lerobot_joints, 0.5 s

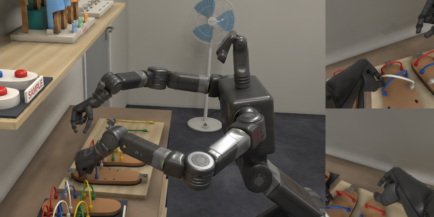R joints 104 9 -83 63 66 -61 77, 687 65 151, 7 46 -88, 99 -15 0, 10, tips 15 29 124, 15 65 125, 6 44 75, -10 40 66, -22 39 59. L joints 86 50 -69 84 76 -58 38, 645 244 68, 1 -35 -94, -100 1 -2, 0, tips 16 -38 126, 16 -52 126, 6 -43 69, -10 -41 61, -21 -40 55. Torso joints 192. Base. Camera 469 1746 911, -6 -93 -37, -100 5 3
{"right_j1.pos": 103.8, "right_j2.pos": 8.7, "right_j3.pos": -82.9, "right_j4.pos": 62.6, "right_j5.pos": 66.3, "right_j6.pos": -61.1, "right_j7.pos": 77.0, "right_grip.pos": 11, "right_thumb_x.pos": 15.5, "right_thumb_y.pos": 29.1, "right_thumb_z.pos": 124.2, "right_index_x.pos": 15.0, "right_index_y.pos": 64.7, "right_index_z.pos": 125.4, "right_middle_x.pos": 6.4, "right_middle_y.pos": 44.0, "right_middle_z.pos": 74.6, "right_ring_x.pos": -9.6, "right_ring_y.pos": 40.3, "right_ring_z.pos": 65.8, "right_little_x.pos": -21.6, "right_little_y.pos": 39.3, "right_little_z.pos": 59.2, "left_j1.pos": 86.1, "left_j2.pos": 50.5, "left_j3.pos": -69.1, "left_j4.pos": 83.5, "left_j5.pos": 76.5, "left_j6.pos": -57.9, "left_j7.pos": 37.8, "left_grip.pos": 0, "left_thumb_x.pos": 15.6, "left_thumb_y.pos": -38.5, "left_thumb_z.pos": 125.7, "left_index_x.pos": 16.4, "left_index_y.pos": -52.3, "left_index_z.pos": 125.8, "left_middle_x.pos": 6.0, "left_middle_y.pos": -43.5, "left_middle_z.pos": 68.6, "left_ring_x.pos": -9.6, "left_ring_y.pos": -40.7, "left_ring_z.pos": 61.2, "left_little_x.pos": -21.2, "left_little_y.pos": -39.9, "left_little_z.pos": 55.1, "t1.pos": 192.3, "forward.pos": 0.0, "left.pos": 0.0, "turn_left.pos": 0.0}

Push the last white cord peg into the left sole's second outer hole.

{"right_j1.pos": 104.0, "right_j2.pos": 8.7, "right_j3.pos": -82.8, "right_j4.pos": 62.6, "right_j5.pos": 66.4, "right_j6.pos": -61.2, "right_j7.pos": 77.0, "right_grip.pos": 11, "right_thumb_x.pos": 15.4, "right_thumb_y.pos": 28.8, "right_thumb_z.pos": 124.7, "right_index_x.pos": 14.9, "right_index_y.pos": 64.5, "right_index_z.pos": 125.4, "right_middle_x.pos": 6.4, "right_middle_y.pos": 44.0, "right_middle_z.pos": 73.7, "right_ring_x.pos": -9.6, "right_ring_y.pos": 40.3, "right_ring_z.pos": 65.7, "right_little_x.pos": -21.3, "right_little_y.pos": 39.3, "right_little_z.pos": 58.8, "left_j1.pos": 85.2, "left_j2.pos": 50.5, "left_j3.pos": -69.6, "left_j4.pos": 84.1, "left_j5.pos": 75.6, "left_j6.pos": -57.7, "left_j7.pos": 38.6, "left_grip.pos": 0, "left_thumb_x.pos": 15.9, "left_thumb_y.pos": -50.9, "left_thumb_z.pos": 121.6, "left_index_x.pos": 18.3, "left_index_y.pos": -43.1, "left_index_z.pos": 123.0, "left_middle_x.pos": 6.5, "left_middle_y.pos": -43.5, "left_middle_z.pos": 69.2, "left_ring_x.pos": -9.7, "left_ring_y.pos": -40.9, "left_ring_z.pos": 61.4, "left_little_x.pos": -21.2, "left_little_y.pos": -39.7, "left_little_z.pos": 55.9, "t1.pos": 191.5, "forward.pos": 0.0, "left.pos": 0.1, "turn_left.pos": 0.0}
